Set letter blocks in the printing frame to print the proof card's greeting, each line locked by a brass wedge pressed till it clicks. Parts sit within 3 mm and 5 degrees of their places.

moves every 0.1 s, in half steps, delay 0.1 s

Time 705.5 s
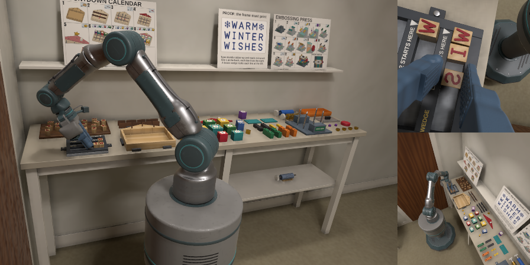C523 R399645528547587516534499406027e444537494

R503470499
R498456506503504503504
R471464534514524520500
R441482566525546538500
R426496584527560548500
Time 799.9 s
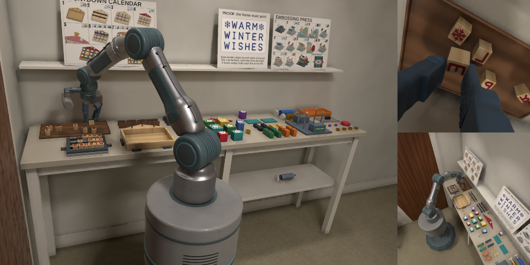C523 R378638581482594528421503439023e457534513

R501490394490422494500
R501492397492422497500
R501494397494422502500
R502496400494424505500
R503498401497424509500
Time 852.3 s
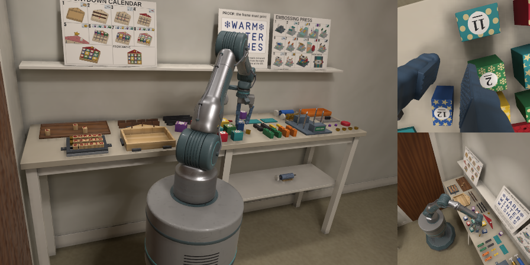C523 R566636615500600500401500515031e534533534

R535498513502510498500
hold
R504498501500502498500
hold
hold
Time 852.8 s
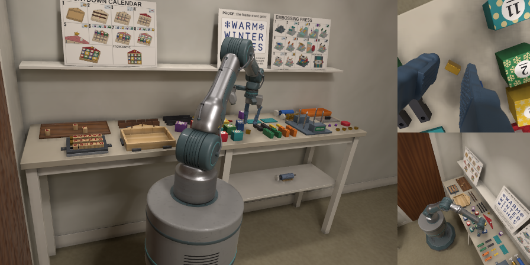C523 R575637618500600500403500524031e539538537

hold
hold
R495496497
hold
R495496497
hold
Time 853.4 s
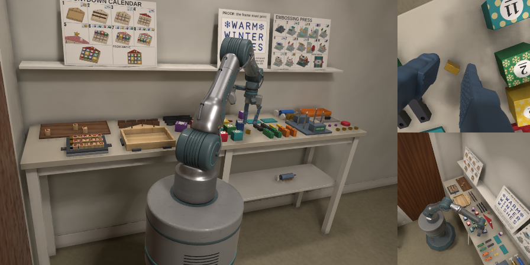C523 R575637618501600500403501525031e538538537

hold
hold
R500504500502510499500
R501514502502518499500
R501524504502526499500
R500528506502528499500
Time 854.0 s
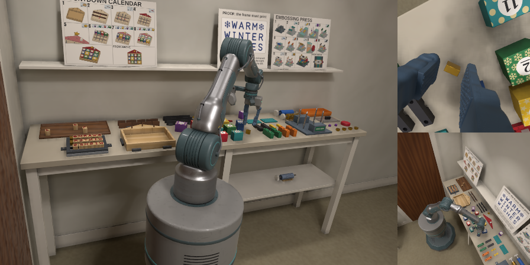C523 R575639618501600500406501533031e539538538

R500524504500522500500
R499514503500514500500
R500504500
hold
hold
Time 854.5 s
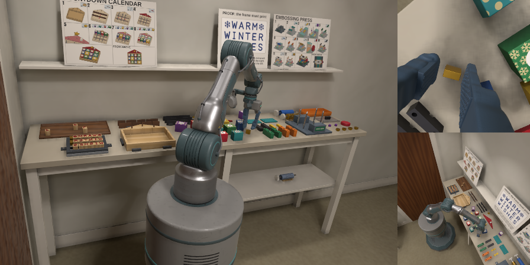C523 R575644620501600500411501546031e539540540

hold
R497506499500502500500
R497514499
R497522499
R499522498
R499520498
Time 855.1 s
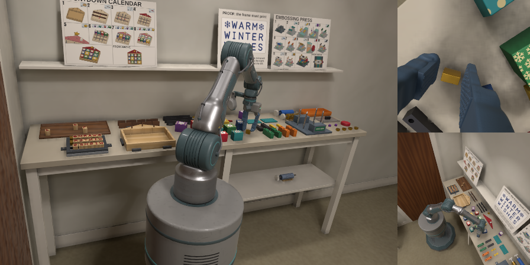C523 R575648620501600500412501547031e540542541

R499512498
R498506496
R498500496501500502484
hold
hold
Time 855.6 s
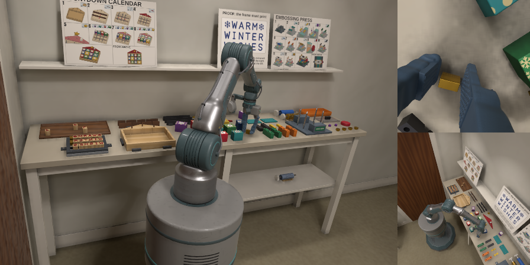C523 R575651620500600500412500547023e540543542

hold
R499496498
R499488498
R499478498
R499460498
R493448495500502500500
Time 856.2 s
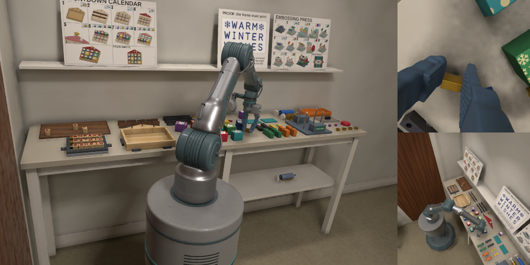C523 R575648620500600500412500547023e540542541

R457438480500504500500
R419436460499508498500
R394438449501510497500
R388444447500510500500
R388452446499510503500
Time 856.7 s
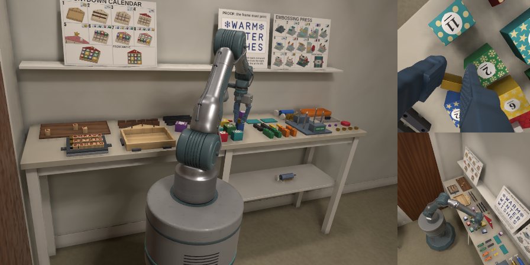C523 R558633612501600501415500552023e531531531

R388456445499512503500
R387458445498512501500
R384460444498512501500
R383462444498512501500
R383466445498510501500
